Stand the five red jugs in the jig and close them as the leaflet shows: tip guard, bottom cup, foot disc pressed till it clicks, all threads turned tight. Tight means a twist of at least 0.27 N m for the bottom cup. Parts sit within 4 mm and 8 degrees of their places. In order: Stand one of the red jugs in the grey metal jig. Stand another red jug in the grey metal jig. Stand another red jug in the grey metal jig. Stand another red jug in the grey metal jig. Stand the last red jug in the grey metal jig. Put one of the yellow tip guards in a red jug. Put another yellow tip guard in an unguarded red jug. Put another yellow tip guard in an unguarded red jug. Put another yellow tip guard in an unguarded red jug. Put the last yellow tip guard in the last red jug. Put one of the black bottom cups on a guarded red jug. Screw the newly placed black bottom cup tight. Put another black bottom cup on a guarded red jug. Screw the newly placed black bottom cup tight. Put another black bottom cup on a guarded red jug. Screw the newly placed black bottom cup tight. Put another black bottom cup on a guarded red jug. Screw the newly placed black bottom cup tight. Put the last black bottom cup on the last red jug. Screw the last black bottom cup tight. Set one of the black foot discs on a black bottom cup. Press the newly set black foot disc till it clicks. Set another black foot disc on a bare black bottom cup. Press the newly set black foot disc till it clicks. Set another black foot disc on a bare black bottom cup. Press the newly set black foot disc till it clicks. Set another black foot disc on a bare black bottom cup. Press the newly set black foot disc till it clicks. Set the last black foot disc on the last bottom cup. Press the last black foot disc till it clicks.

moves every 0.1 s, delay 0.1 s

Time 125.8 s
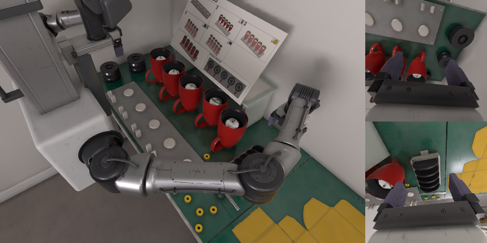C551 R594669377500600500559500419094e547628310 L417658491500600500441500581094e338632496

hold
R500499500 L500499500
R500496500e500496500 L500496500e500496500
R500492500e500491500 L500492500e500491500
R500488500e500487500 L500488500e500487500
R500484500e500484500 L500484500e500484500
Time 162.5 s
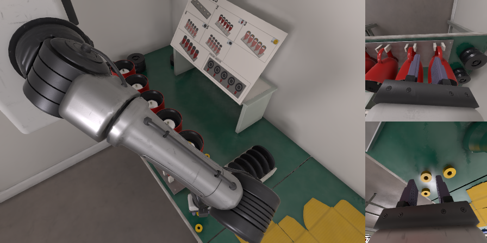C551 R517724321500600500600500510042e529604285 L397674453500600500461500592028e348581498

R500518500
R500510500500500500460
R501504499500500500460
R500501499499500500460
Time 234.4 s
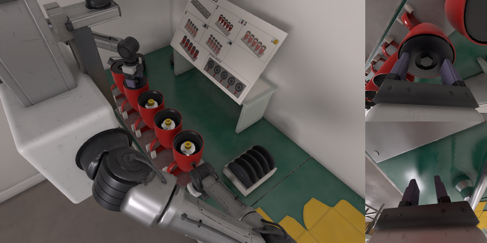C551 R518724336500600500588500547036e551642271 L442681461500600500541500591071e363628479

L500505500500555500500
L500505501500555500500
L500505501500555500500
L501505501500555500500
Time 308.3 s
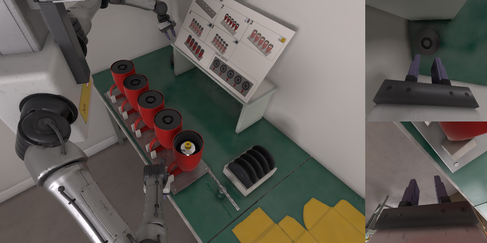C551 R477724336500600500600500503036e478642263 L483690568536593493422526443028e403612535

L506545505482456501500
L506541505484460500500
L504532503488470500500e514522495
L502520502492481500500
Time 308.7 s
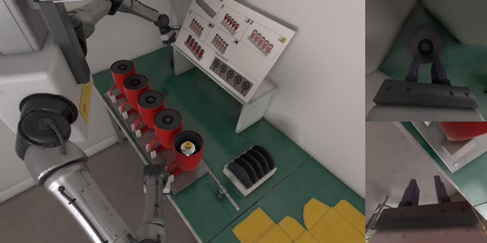C551 R477724336500600500600500503036e478642263 L485706570539592493465508407028e412618533

L501509501496491500500
hold
L501500500500500500500
hold
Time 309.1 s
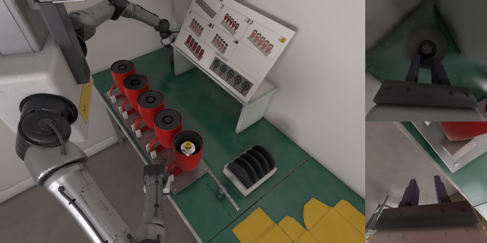C551 R476724336500600500600500503036e478642263 L486711571540591493482500402028e414623533

L500501499
L503503499500500500500
L507505498
L514510496
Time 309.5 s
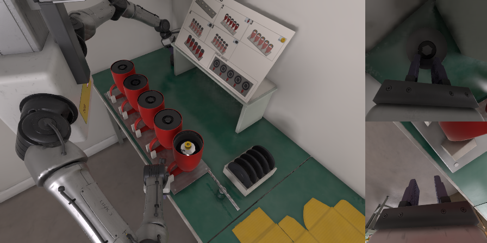C551 R476724336500600500600500503036e478642263 L486712571540591493482500402028e415623532

L518514495500499500500
L517515495
L513514497
L507511499
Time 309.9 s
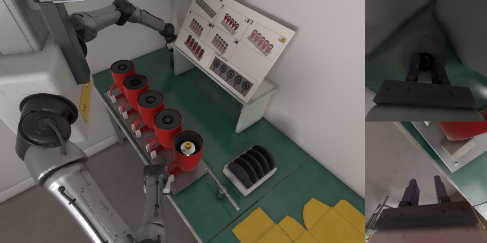C551 R477724336500600500600500503036e478642263 L493718569540591493483500401028e422628529

L502509500
L500505500
L500504500500500500472
hold
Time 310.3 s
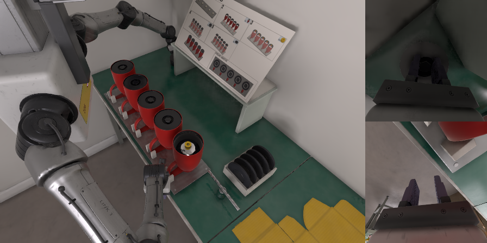C551 R476724336500600500600500503036e478642263 L494721569540591493483500401028e425632527

hold
hold
hold
L500500499
L499494498
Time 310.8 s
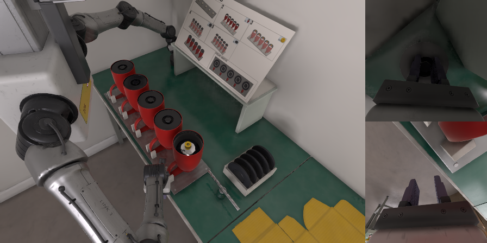C551 R477724336500600500600500503036e478642263 L494720569540591493483499401024e426632527

L496478496502503501500
L492460495502506502500
L488446493502509502500
L485439489502512502500
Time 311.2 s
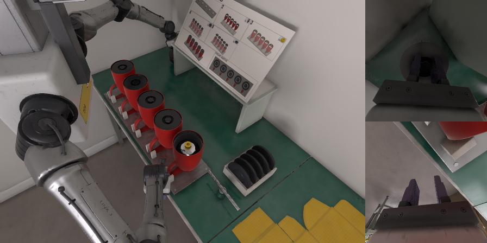C551 R477724336500600500600500503036e478642263 L492706566538592493476502403024e416620533

L484437487502513503500
L485437487502512503500
L485436487502512503500
L484436487502513502500
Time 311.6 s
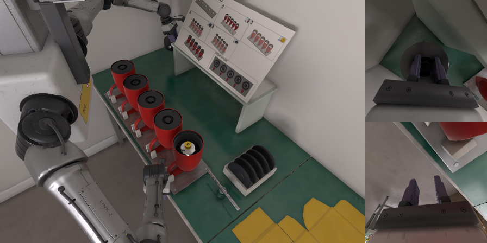C551 R477724336500600500600500503036e478642263 L485679561533594490459505409024e399610535

L485437487502513502500
L486439486502512503500
L488444481502512503500
L491452475502513502500
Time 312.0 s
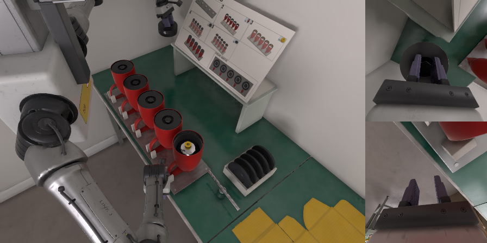C551 R477724336500600500600500503036e478642263 L479654554528595488443507418024e389608535

L496465466501513502500
L501476456501513503500
L506489446501513503500
L509497439501513502500
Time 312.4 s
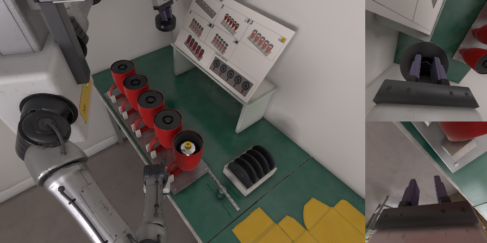C551 R476724336500600500600500503036e478642263 L479643537522596486428506431024e388607535

L511502436500513502500
L511503435500513502500e522492499
L512504435500513502500e527488499
L512504434500513501500e533488498
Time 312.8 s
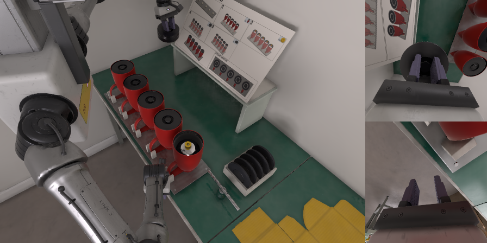C551 R476724336500600500600500503036e478642263 L483644513517597484418505443024e394606535

L511504435500513501500
L511504434500513501500
L512504434500513502500
L512503434499513502500
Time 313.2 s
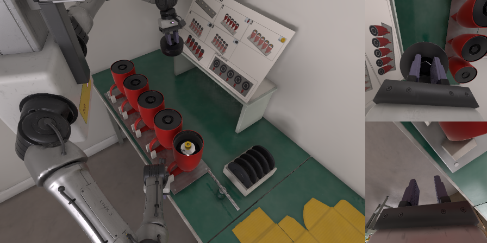C551 R476724336500600500600500503036e478642263 L489646482511598481408504462024e415600533

L512503435499513501500e552487483
L511504435499513501500e553487479
L511505436499512501500e555491474
L511506435499512501500e555494470
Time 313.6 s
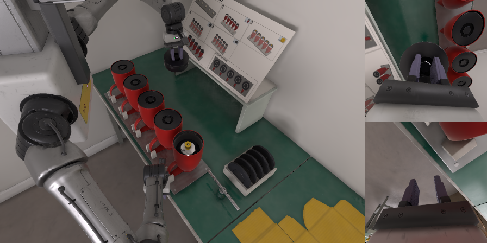C551 R476724336500600500600500503036e478642263 L493648458506598479403502478024e431596527

L511508435499513500500e555496464
L510510436498513501500e552499461
L509513436498512501500
L509515437498512500500
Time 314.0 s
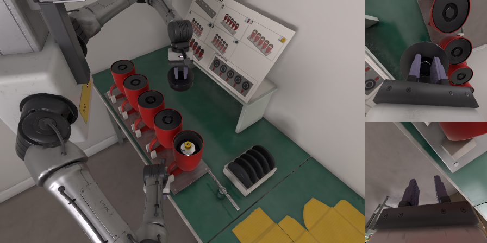C551 R476724336500600500600500503036e478642263 L498651430501597477400500496024e455594513

L509516437498513500500
L508517437498513500500e539511450
L508517437498512500500e535511447
L509517437497512500500e531513444
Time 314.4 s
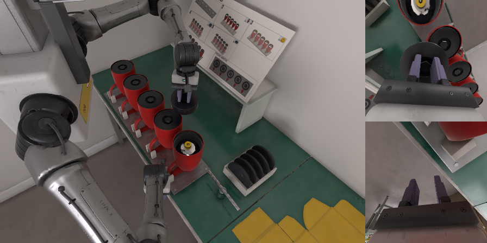C551 R477724336500600500600500503036e478642263 L502658403496597475401500515024e474598493

L509516439497512500500
L508515444498511500500
L506511458498508500500
L504507473498505500500
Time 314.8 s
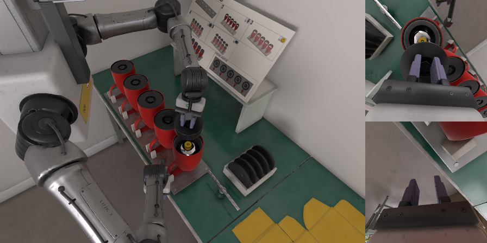C551 R477724336500600500600500503036e478642263 L505665379491596474405499531024e485604470

L503503489
L501501497500501500500
L501500500
hold
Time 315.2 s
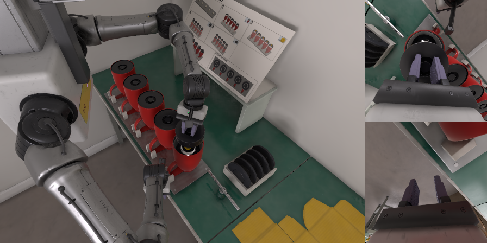C551 R476724336500600500600500503036e478642263 L506666374490596473406500534024e487607463

hold
hold
L499501498
L498502495
L497505490
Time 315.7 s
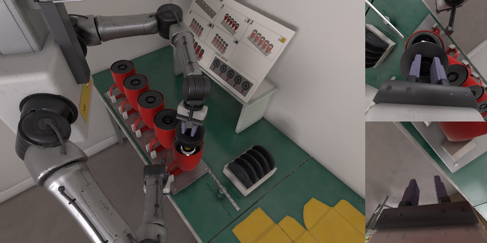C551 R476724336500600500600500503036e478642263 L506667373490596473406500534024e487607463

L496507487
L496509490
L498510494
L499510497497500500500
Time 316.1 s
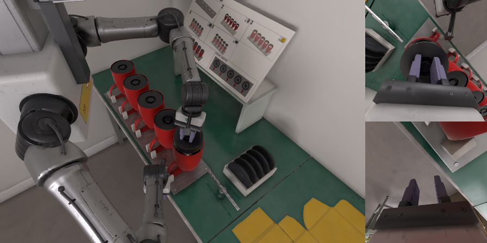C551 R476724336500600500600500503036e478642263 L504670369490596473406500534024e488610458

L499510499495500501500
L500510502493500502500
L502511503493500503500
L502513503494500503500
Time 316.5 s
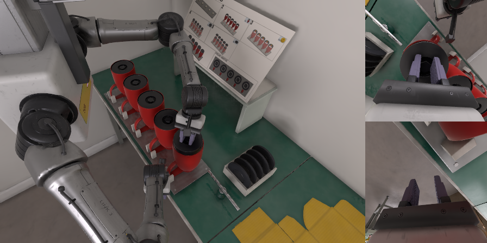C551 R476724336500600500600500503036e478642263 L504674369488593466406500534024e487614461

L501513502e498508505
L500510501
L500507500500500500510
L500504500500500500504
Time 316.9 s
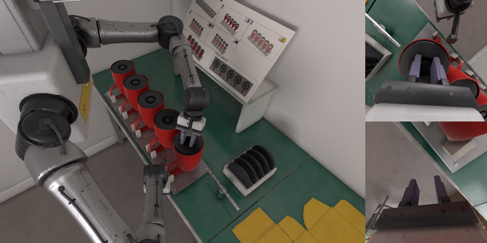C551 R477724336500600500600500503036e478642263 L505679370486591462406500534025e486619463

hold
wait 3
L500499500
L500497500
L500494500
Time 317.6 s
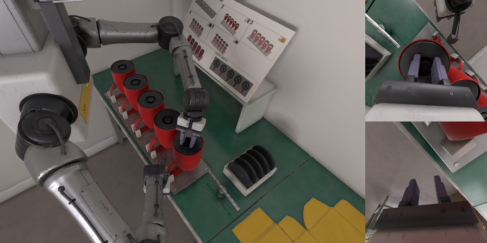C551 R476724336500600500600500503036e478642263 L504680370486591462406500535028e486619463

L501492500
L501495502504500498540
L501500503510500496540
L501502503516500494540
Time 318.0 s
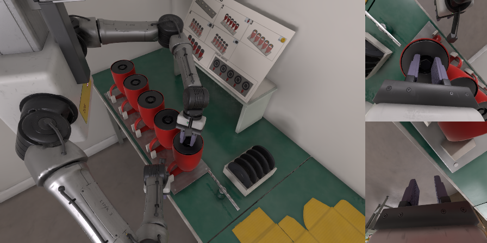C551 R477724336500600500600500503036e478642263 L505678370488593466406500535029e487617463

L502503504519500493538
L503503505519500493500
L502503505518500494500
L501503504513500495500
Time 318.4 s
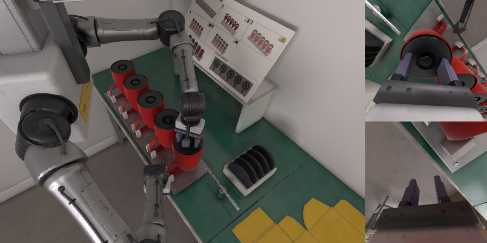C551 R477724336500600500600500503036e478642263 L506679372497600491406500534064e489609453

L501504502506500497500
L501505501
L500506500
L499505500500506500500
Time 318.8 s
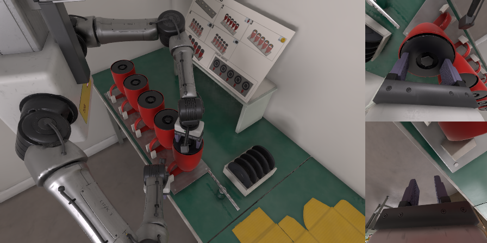C551 R476724336500600500600500503036e478642263 L506681373500600500406500534071e489607448

L499504500500516500500e500499499
L499504500500530500500e500500499
L499504500500543500500e500503500
L499504500500551500500e500503500
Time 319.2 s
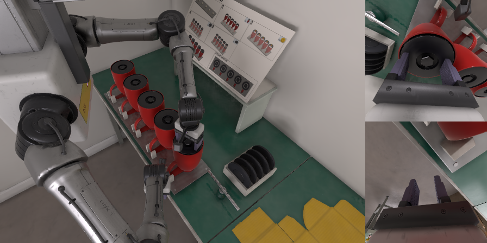C551 R477724336500600500600500503036e478642263 L506681373500600500421500562071e489606447

L499504501500554500500e500503501
L499504501500555500500e500504501
L500504501500556500500e500505501
L500504501500555500500e500503500
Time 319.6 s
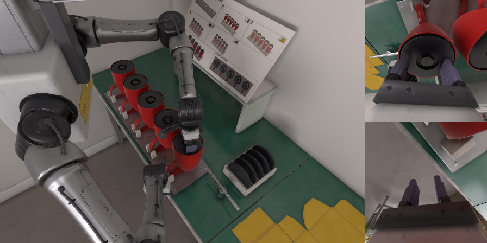C551 R477724336500600500600500503036e478642263 L506681372500600500488500599071e489607447

L500504502500555500500e500503501
L500504502500555500500e500503501
L500504501500555500500e500503501
L500504501500555500500e500503500
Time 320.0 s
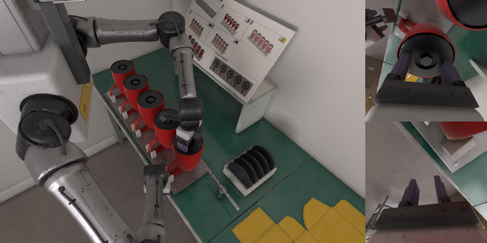C551 R477724336500600500600500503036e478642263 L506681373500600500563500578071e489608448

L500504501500555500500e500502500
L500504501500555500500
L500504501500555500500
L500504501500554500500
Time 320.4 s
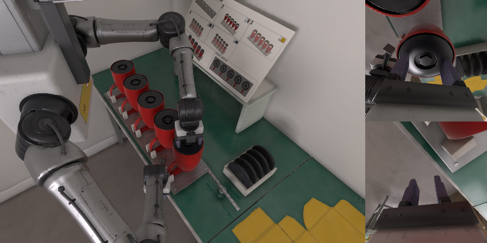C551 R477724336500600500600500503036e478642263 L506681372500600500600500508071e489608448

L500504502500554500500e501502500
L501504502500555500500
L501504501500555500500
L500504501500555500500e500501501
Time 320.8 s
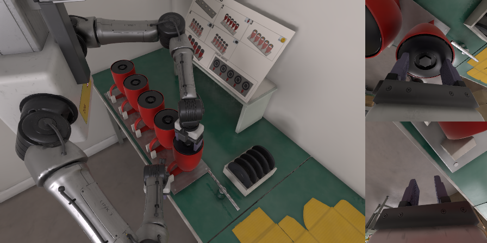C551 R477724336500600500600500503036e478642263 L506681372500600500569500427071e489609448

L500504501500554500500e500500499
L500504501500554500500e500502500
L500504502500555500500e500503501
L501504502500555500500e500503500
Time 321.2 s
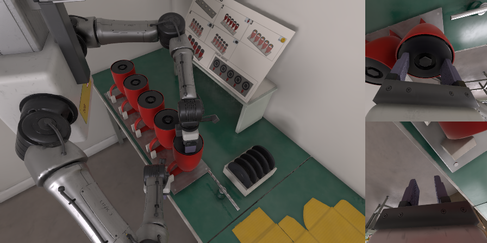C551 R476724336500600500600500504036e478642263 L506681372500600500496500400071e489609448

L501504502500554500500e500503501
L500504501500554500500e500503500
L500504501500555500500e500503500
L500504501500549500500e500503500
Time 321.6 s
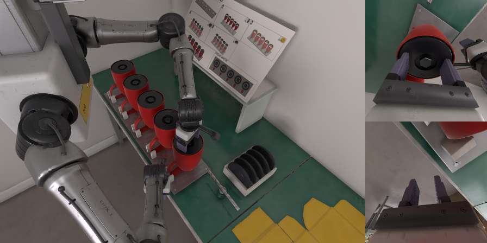C551 R477724336500600500600500503036e478642263 L506681372500600500433500426071e489609448

L500504502500537500500e500502501
L501504502500523500500
L501504502500511500500
hold
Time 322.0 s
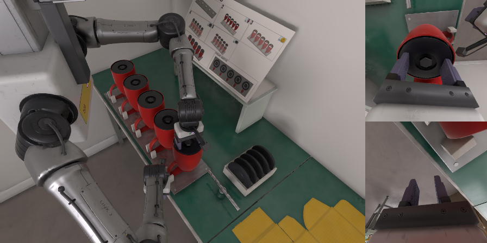C551 R476724336500600500600500503036e478642263 L506682372500600500406500466071e489609448

hold
L501500502
L501497502501497500500
L501497501500487500500
L500498499500474500500
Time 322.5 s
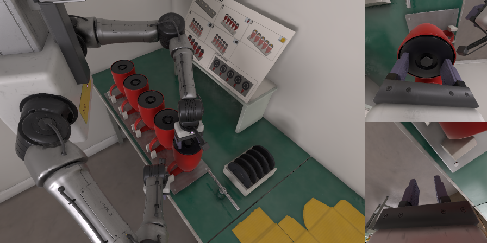C551 R476724336500600500600500504036e478642263 L506681373500600500406500465071e489609448

L500500499500460500500e499499500
L500500500500450500500
L500500500500445500500e500499499
L500500500500444500500
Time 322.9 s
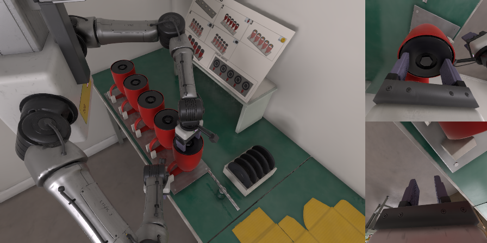C551 R476724336500600500600500503036e478642263 L506681373500600500446500416071e489609448

L500500500500444500500e500497499
L500500500500444500500
L500500500501443500500
L499500500500443500500e500498499
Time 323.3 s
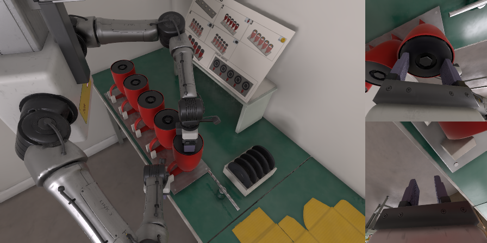C551 R477724336500600500600500503036e478642263 L506681373500600500526500403071e489608448

L499500500500444500500
L500500500500444500500
L500500500500444500500e500500500
L500500500500444500500
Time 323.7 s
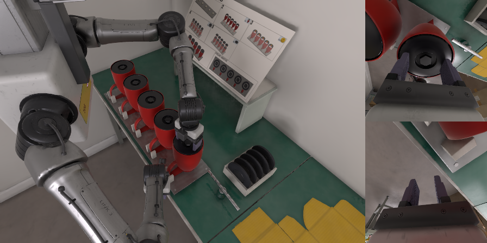C551 R476724336500600500600500503036e478642263 L506681373500600500589500454071e489608448

L500500500500444500500e500497499
L500500500500443500500
L500500500500443500500e500498499
L500501500500444500500
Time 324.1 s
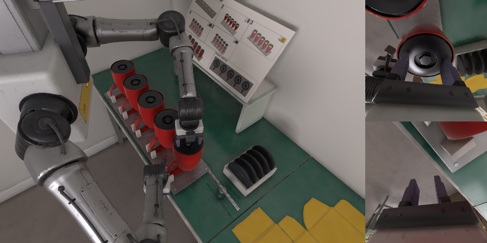C551 R477724336500600500600500503036e478642263 L506680373500600500597500524071e489607448

L500500500500444500500e500498499
L500499500500445500500
L501500500500454500500e500496498
L500501500500466500500
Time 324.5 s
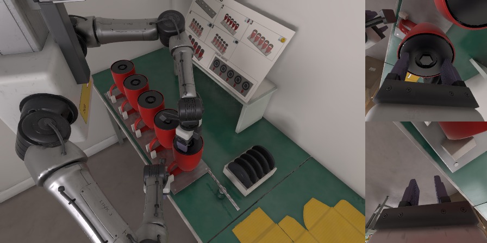C551 R477724336500600500600500503036e478642263 L506681373500600500548500588071e489606448

L500504500500482500500
L500507500
L500505500500508500500
L500504500500519500500
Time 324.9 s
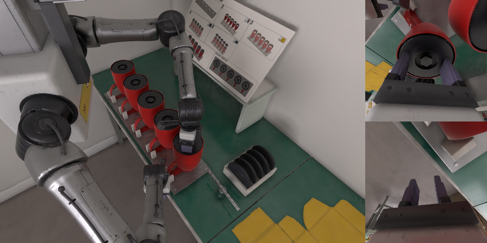C551 R476724336500600500600500503036e478642263 L506682373500600500518500598071e489606447

L500504500500535500500
L500504500500549500500e500503500
L500505501500556500500e500502500
L500505501500557500500e500502500
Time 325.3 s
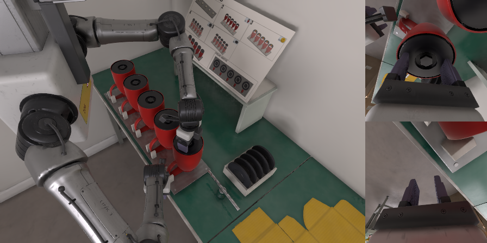C551 R476724336500600500600500503036e478642263 L506682373500600500560500580071e489607447

L500505501500557500500e500503500
L500505501500557500500e500503500
L501505501500557500500
L501505502500557500500
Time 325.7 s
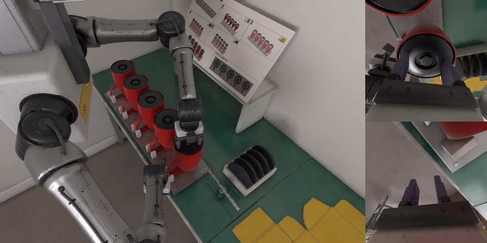C551 R476724336500600500600500503036e478642263 L506682372500600500600500500071e489607447

L501505502500556500500e500504501
L501505502500556500500e500502500
L501505502500556500500e500503500
L501505502500557500500e500504501
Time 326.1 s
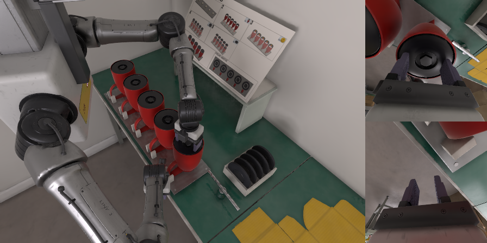C551 R476724336500600500600500503036e478642263 L506682372499600500575500434071e489608447

L501505502500557499500e500503501
L501505501500557500500e500503501
L501505501500557500500e500503500
L501505501500555500500e500502500
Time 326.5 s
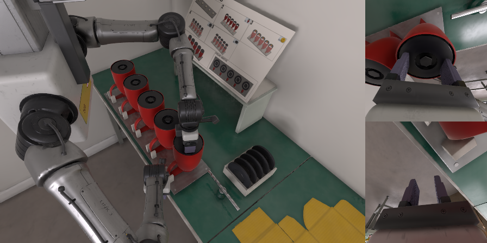C551 R476724336500600500600500503036e478642263 L506682373499600500493500400071e489608447

L501505501500550499500
L501506501500544499500
L501506501500535500500
L501506501500527500500
